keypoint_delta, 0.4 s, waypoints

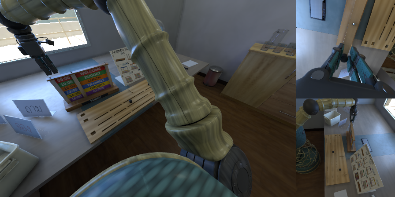R -545 268 508, 0 100 0, 61 0 -79, 20. Camera 546, 0 69 72, 100 0 0

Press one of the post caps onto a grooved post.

R491512493512501485488501516
